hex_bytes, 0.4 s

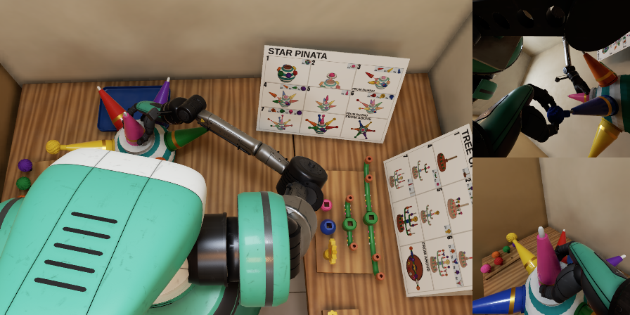R -292 1098 533, -53 75 -39, -59 0 80, 48, tips 15 14 124, 24 75 125, 6 78 125, -10 43 56, -22 42 50. L -382 1116 290, -13 -11 99, -73 68 -2, 28, tips 11 -25 124, 24 -69 125, 5 -67 125, -10 -43 56, -22 -42 51. Base. Camera 1312, 0 92 38, 100 0 0

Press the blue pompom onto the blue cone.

800800800800800800A928008008008008008008008008008008008008008008007EE7E97EA800800800DE57FD82E81A8037E5802800800800800800800800800800800800800
